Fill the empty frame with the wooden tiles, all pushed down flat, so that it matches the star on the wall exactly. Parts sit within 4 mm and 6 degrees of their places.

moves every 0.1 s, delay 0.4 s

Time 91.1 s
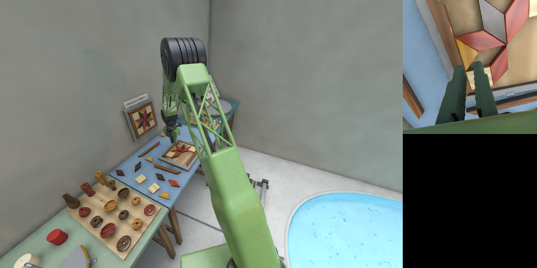C535 R447661444500600500590500456013e484512375 E488536

B500500532
B500500548
B500500559
B500500566
B500500568
B500500564
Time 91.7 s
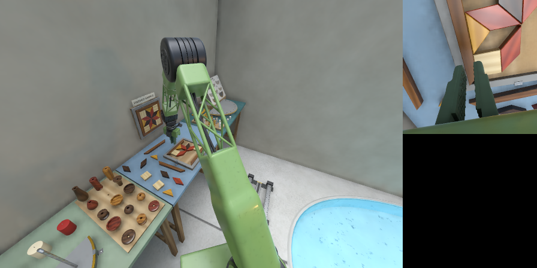C535 R447661444500600500590500456013e483512375 E488536

B500500556
B500500544
B500500529
hold
hold
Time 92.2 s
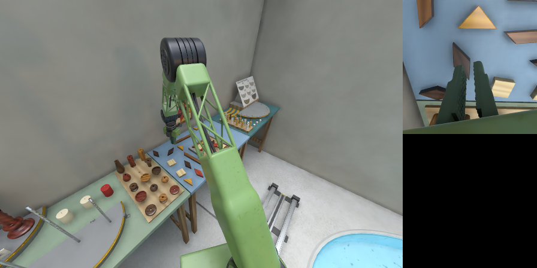C535 R447661444501600500590500456013e484512375 E488536

hold
hold
hold
R502501503500501500532
R505502506500503500500
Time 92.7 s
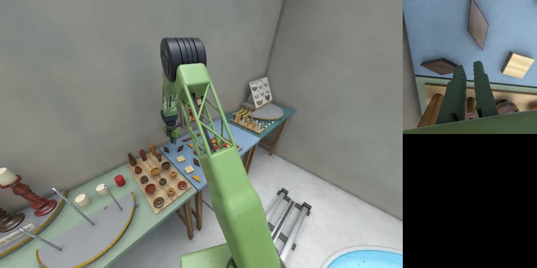C535 R447661444500600500590500456013e483512375 E488536

R510504512500505500500
R515506519500508500500
R521508528500510500500
R525510533500510500500
R530511537500510500500
R531513541500511500500
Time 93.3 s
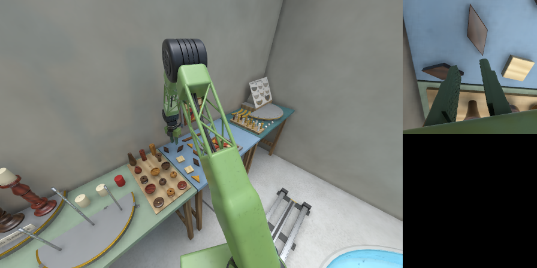C535 R450662448500600500587500451043e486514379 E488536

R532513542501511500500
R532513541501511500500
R530511538500511500500
R526510534500511500500
R520508526501509500500
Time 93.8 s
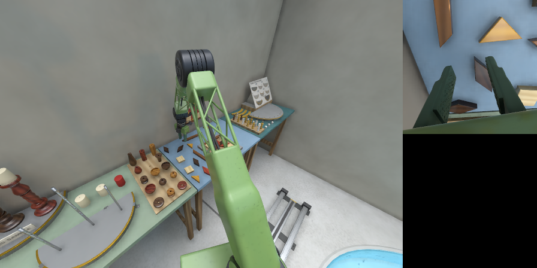C535 R465668467500600500576500435045e495524392 E488536

R514506519501507500500
R509503511500505500500
R505502506500503500500
hold
hold
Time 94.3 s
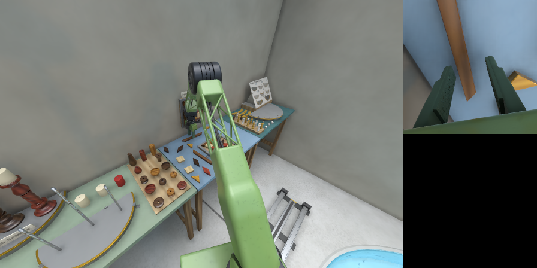C535 R479673485500600500562500422045e503533403 E488536

hold
R500500500
R500501500
R500504500
R501508500
R501508500
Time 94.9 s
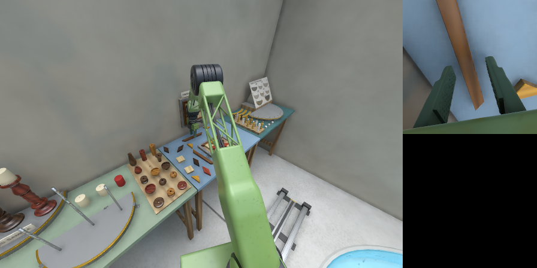C535 R481674487500600500559500420045e503534403 E488536

R500506500
R500503500
R500503500500500500492
hold
R500502501500500500484
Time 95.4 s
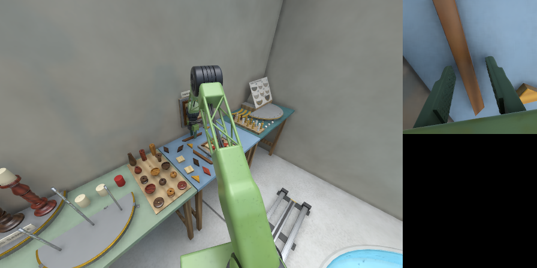C535 R481677487500600500559500420045e503536405 E488536

hold
R500502500
R500501499500500500483
hold
hold
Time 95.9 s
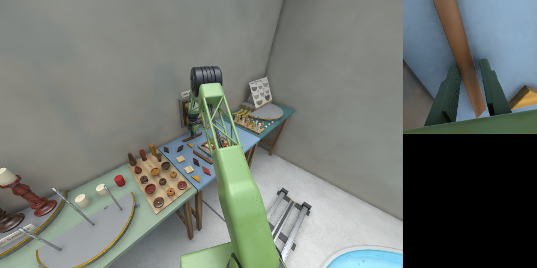C535 R481678488500600500559500420029e503537405 E488536

hold
hold
hold
R500494500
R500487500
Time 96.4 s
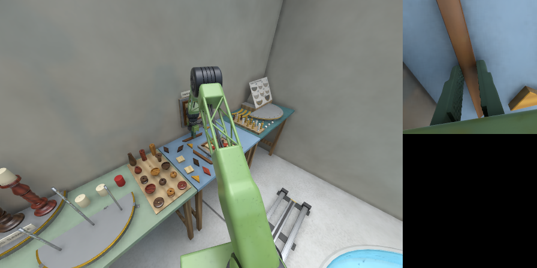C535 R481678487500600500559500420020e503537405 E488536

R501482499500498500500
R502481497500495500500
R504482493500491500500
R507484490500487500500
R510488487500484500500
R513491483500483499500
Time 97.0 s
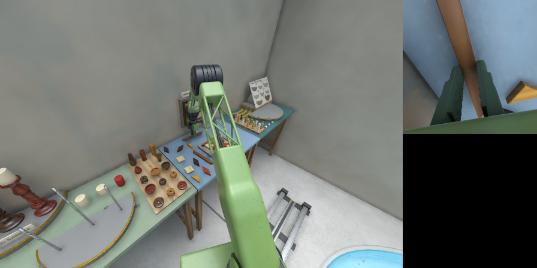C535 R481673487500600500561500421020e504533402 E488536

R514496481500482499500
R515498479499481500500
R516500479499481500500
R516500479500482500500
R515499478500482500500
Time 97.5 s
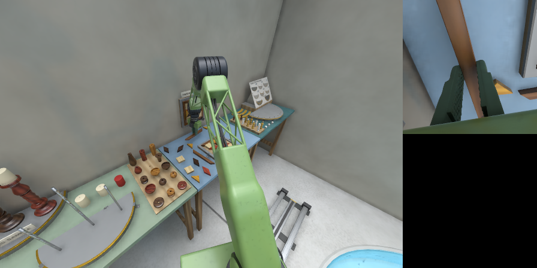C535 R486666480501600500580500440020e508524396 E488536

R515500478500482500500
R516500479499482500500
R516499479499481500500
R515500479500481500500
R515500479500482500500
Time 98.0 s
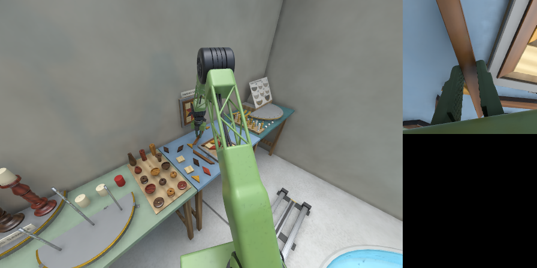C535 R495666469500600501596500472020e512517391 E488536

R516500478500482499500
R516500479500482499500
R515499479499481500500
R516499479499481500500
R516501478500482500500
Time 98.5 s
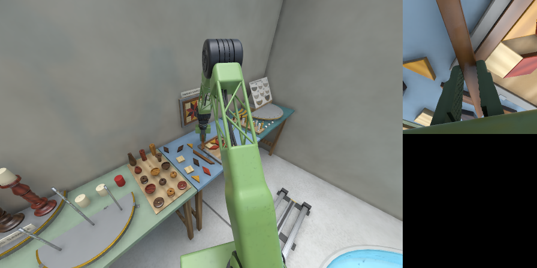C535 R503666457500600500600500507020e517511386 E488536

R515502479500482500500
R514505481499482500500
R513506483500482500500
R510507486500484500500
R507506490500487500500
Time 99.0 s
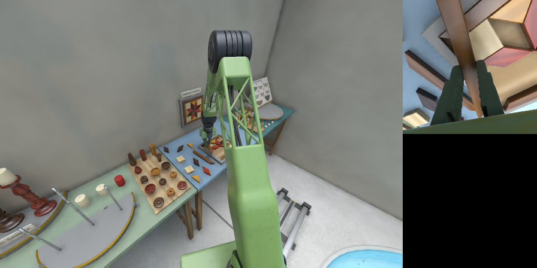C535 R512666445500600501591500541020e522506381 E488536

R504505494499491499500
R502502497500495499500
R501501499
hold
hold
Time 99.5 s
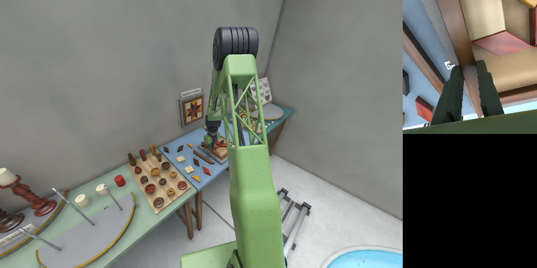C535 R517670438500600500575500566020e525506381 E488536

hold
R500501500
R499502500
R499504500
R500505499
R500505500
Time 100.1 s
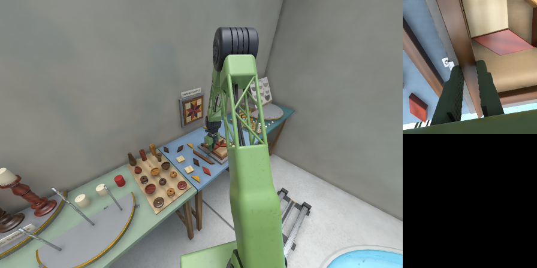C535 R518670437501600500574499568020e525506381 E488536

R500505500
R500505500
R500505500
R500505500
R500507500
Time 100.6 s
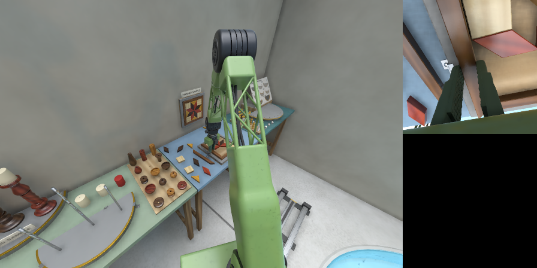C535 R518673437501600500574499568020e524508383 E488536

R500507500
R500506500
R500506500
R500506500
R500507500
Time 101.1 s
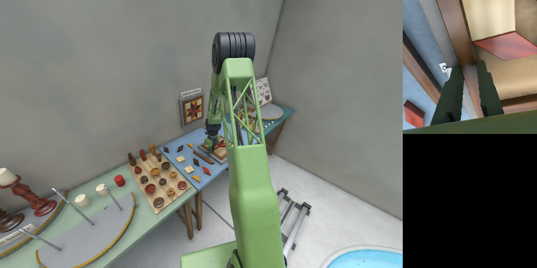C535 R518675437501600501574499567020e524509385 E488536

hold
R500505500
R500503500
R500501500
hold
hold
R500501500500500501510
R500501500500500501504
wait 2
